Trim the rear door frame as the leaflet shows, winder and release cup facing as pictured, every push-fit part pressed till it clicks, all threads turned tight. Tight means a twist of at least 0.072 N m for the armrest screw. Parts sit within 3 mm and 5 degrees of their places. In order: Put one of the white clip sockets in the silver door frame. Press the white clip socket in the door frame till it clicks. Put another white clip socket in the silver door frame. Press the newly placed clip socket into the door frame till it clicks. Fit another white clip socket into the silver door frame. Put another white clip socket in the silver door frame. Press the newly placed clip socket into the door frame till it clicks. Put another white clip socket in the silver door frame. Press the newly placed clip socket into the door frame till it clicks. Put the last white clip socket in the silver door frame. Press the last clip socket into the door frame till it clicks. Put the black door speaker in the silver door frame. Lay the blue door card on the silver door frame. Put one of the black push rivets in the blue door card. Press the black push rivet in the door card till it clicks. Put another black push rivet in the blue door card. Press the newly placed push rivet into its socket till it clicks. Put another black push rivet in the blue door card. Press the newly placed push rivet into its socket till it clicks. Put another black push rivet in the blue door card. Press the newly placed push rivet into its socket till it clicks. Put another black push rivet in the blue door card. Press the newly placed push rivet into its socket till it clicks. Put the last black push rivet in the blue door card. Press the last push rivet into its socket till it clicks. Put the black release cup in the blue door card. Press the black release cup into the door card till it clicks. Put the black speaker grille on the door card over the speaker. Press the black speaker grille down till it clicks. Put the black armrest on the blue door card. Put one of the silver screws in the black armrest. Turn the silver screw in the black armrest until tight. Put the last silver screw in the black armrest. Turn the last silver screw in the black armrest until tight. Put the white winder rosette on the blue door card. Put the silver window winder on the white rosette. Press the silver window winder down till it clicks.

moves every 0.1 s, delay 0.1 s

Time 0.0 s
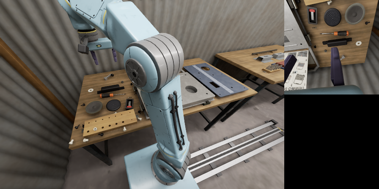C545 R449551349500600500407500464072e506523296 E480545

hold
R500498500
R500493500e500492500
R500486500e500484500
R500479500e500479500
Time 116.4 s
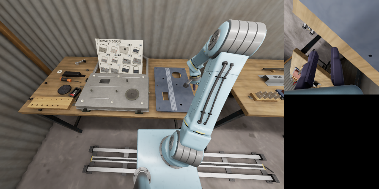C555 R598638361526592471441539571026e567534321 E500555

R506500507508533505503
R506500507506536503500e515506501
R507499508504540502500e515508504
R508500509501542501500e512510508
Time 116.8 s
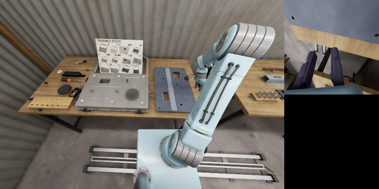C555 R600638364507596472480529594029e572535322 E500555

R508500509499544500500
R508501509495544501500
R508500509492543504500
R508501509489542509500
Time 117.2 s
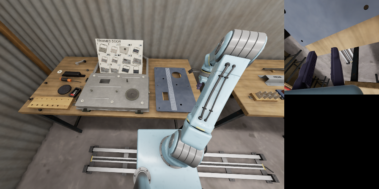C555 R603638368482594469548535580029e578543328 E500555

R508500509486540513500
R508501509485536519500
R508501510486532524500e545540507
R509501509488530528500
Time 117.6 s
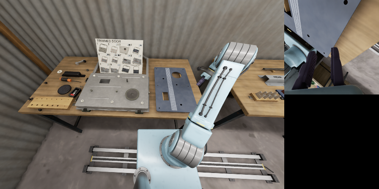C555 R607638373442576470568565534029e592558334 E500555

R509501509491530531500
R508502509495527528500
R506506507498523523500
R503510505500516516500
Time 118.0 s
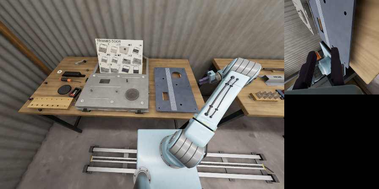C555 R610639377410543495543590502029e608572332 E500555

R502512502501507508500
R500510500500503504500
R500505500500501501500
hold
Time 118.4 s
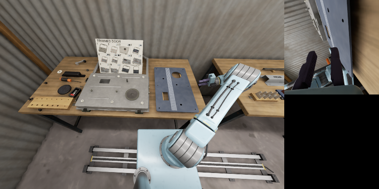C555 R611643378407536501536593499029e611577332 E500555

hold
R500501500500500500497
R498504500
R496510501
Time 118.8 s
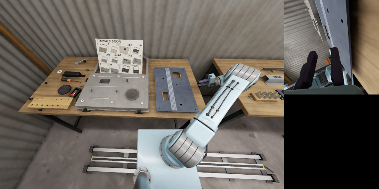C555 R610644378407536501536593499026e611577332 E500555

R494517502
R493522502
R492524503
R493522502500499500500
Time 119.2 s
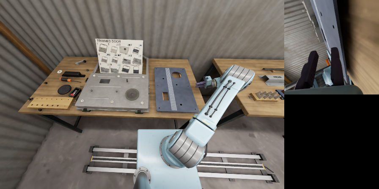C555 R607652379407536501536593499026e610582335 E500555

R495515502
R496509501
R494505501
R492504500
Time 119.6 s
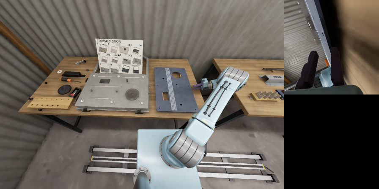C555 R606657379407536500536593500026e610585337 E500555

R488505500
R485506500
R484506501
R484505501
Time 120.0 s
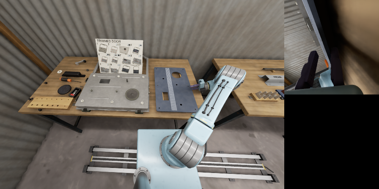C555 R599660379407536500536593500026e606583339 E500555

R489500501500500503500
R494493501501500506487
R498490500501500509500
R498488500500500512484
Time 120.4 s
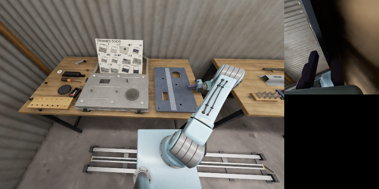C555 R596658380404528501528596500016e607584339 E500555

R499489500500500512500
R500490500501500512500
R500492500501500509500
R500495500500500506500
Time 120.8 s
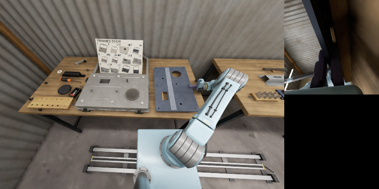C555 R595654379401513500513599500008e611587337 E500555

R500498500500500503500
R500500500
hold
R500499500500500500492
hold
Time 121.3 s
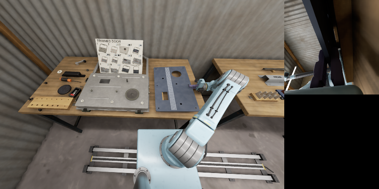C555 R595653379400509500509600500008e613589336 E500555

hold
hold
hold
hold
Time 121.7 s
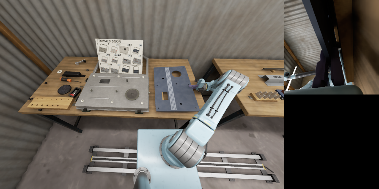C555 R595653379400509500509600500006e613589336 E500555

R500494500500500501500
R500487500500500502500
R500479500501500505500
R500474499501501509500
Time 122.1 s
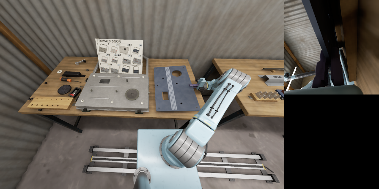C555 R595650379400510500510600499006e613587335 E500555

R502472497501503510500
R503475494501506509500
R507481489501511507500
R511487483501516505500
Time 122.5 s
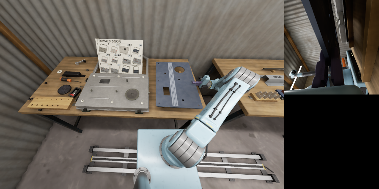C555 R597639377401500511500600500006e614578329 E500555

R515491478501520504500
R516494476501522503500
R517494474501523503500
R516494475501522503500
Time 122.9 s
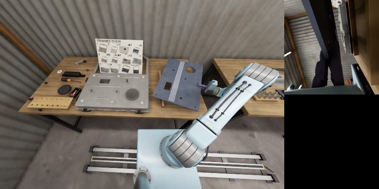C555 R605636367411499545499600501007e615567321 E500555

R516494475502522503500
R517494475502523504500
R517494474503522504500e510489474
R517495475503521503500e509490476
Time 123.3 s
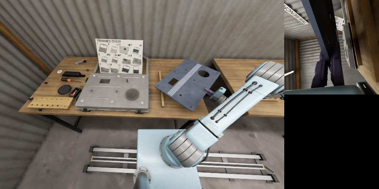C555 R613634356434498575498600502007e617560312 E500555

R516495475503522503500e507490478
R516494475503523503500e506490478
R517494475503523502500e507491477
R517494476504522501500e507492479
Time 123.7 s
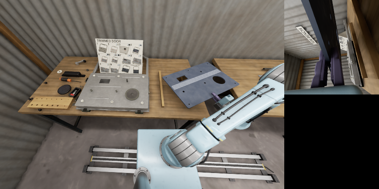C555 R621632345466497594498600503007e619555304 E500555

R516495476504521501500e506494481
R515495478503520501500e506494482
R511496484503514501500e505495486
R507497490503508501500e505498490
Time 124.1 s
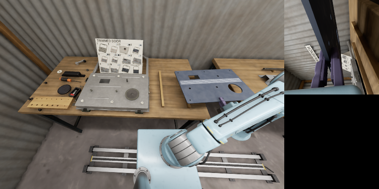C555 R627631336496496600499600504007e620553298 E500555

R503498496503504500500e504499493
R500498499504501499500e504499495
R499499501504500499500e505500495
Re503499494
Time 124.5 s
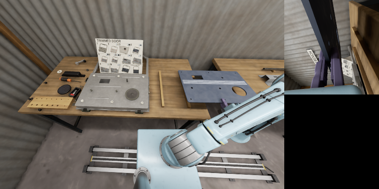C555 R628631335500496600499600504007e620553298 E500555

R500498500504501499500e504499496
Re503500495
Re503499494
R500498500503500499500e503498495
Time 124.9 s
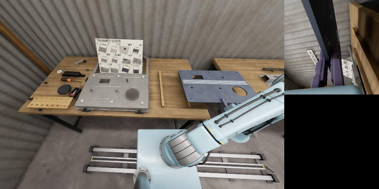C555 R628631335501496600499600504007e620553298 E500555

Re504499494
Re503499494 B500501500
Re503499495 B500503500
Re503499496 B500508500
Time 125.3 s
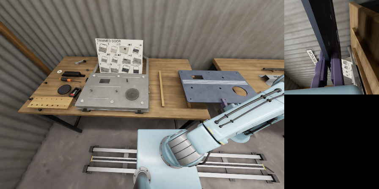C555 R628631335501496600500600504007e620553297 E500555

Re503499496 B500514500
Re503499496 B501521500
Re503499496 B501526500
Re503499496 B501531500
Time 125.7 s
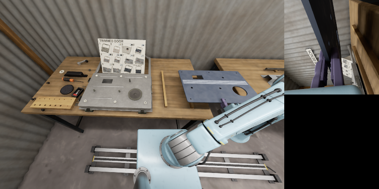C555 R628631335501496600500600504007e621553297 E500555

Re503499495 B502536500
Re503499496 B502542500
Re503499496 B501546501
Re503499495 B502550501
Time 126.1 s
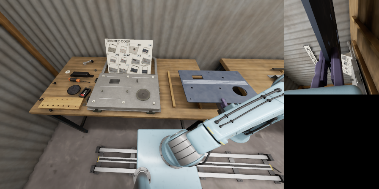C555 R628630335501496600500600504007e620553297 E500555

Re503499495 B503554500
Re503499496 B502558500
Re503499496 B502561500
Re503499495 B503564500
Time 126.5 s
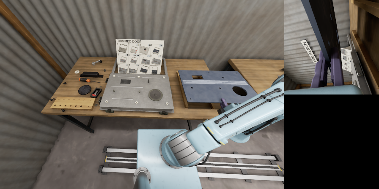C555 R628630335501496600500600504007e620553298 E500555

Re503499496 B503566500
Re503499496 B502569501
Re503499496 B502570501
Re503499495 B503571500
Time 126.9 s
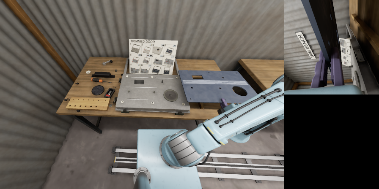C555 R628631335501496600500600504007e624553297 E500555

Re503499496 B504570500
Re503499496 B503570501
Re503499496 B502569501
Re503499495 B503569500
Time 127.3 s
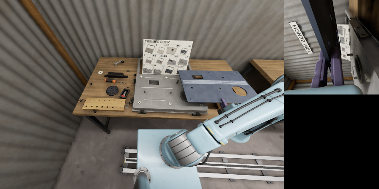C555 R628630335501496600500600504007e620553298 E500555

Re503499496 B503569500
Re503499496 B503566500
Re503499495 B503563500
Re503499496 B503561500
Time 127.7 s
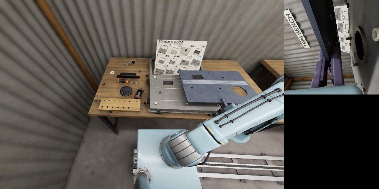C555 R628631335501496600500600504007e620553297 E500555

Re503499496 B503557501
Re503499495 B502553501
Re503499496 B501538500
Re503499495
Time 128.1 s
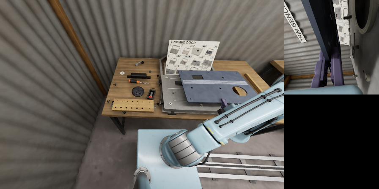C555 R628630335501496600500600504007e623553298 E500555

Re503499495
Re503499496
Re503499496
Re503499496
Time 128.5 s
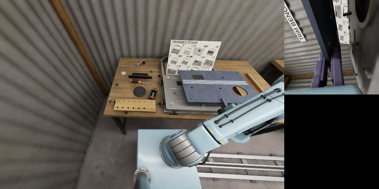C555 R628630335501496600500600504007e620553297 E500555

Re503499496
Re503499496
Re503499496
Re503499496
Re503499496
Re503499496
Re503499496
Re503499496
Re503499496
Re503499496
Re503499496
Re503499496
Re503499496
R500499500
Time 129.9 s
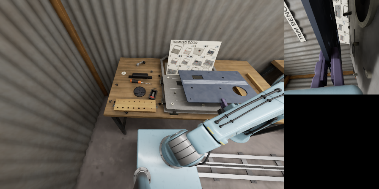C555 R628631335501496600500600504007e620553297 E500555

hold
R500499500
hold
Re505499501
Re509499501
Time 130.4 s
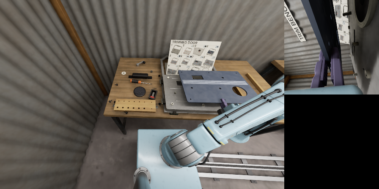C555 R628631335501496600500600504007e620553297 E500555

Re511498499
R500499500e512498498
Re512498498
Re511497498
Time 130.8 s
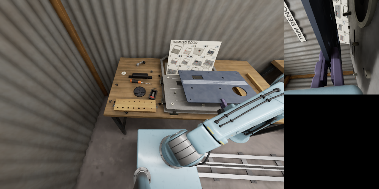C555 R628631335501496600500600504007e620554298 E500555

Re511497497
Re511497497
Re511497498
Re511497498
Re511497498
Re511497497
Re511497497
Re511497498
Re511498498
Re511497498
Re511497498
Re511497498
Re511497497
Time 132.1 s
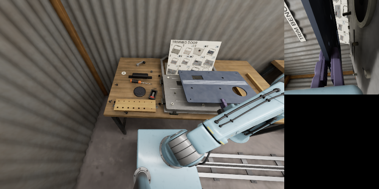C555 R628631335501496600500600504007e620554298 E500555

R500499500
hold
R500498500
R500493500e499493501
R500486500e498486501
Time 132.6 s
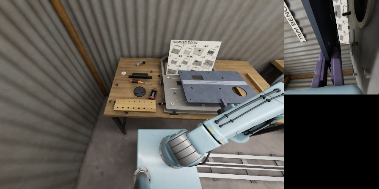C555 R628631335501496600500600504007e619553299 E500555

R499479501e498479498
R500479500e500478496
R500483500e503482495
R501487500e505486495
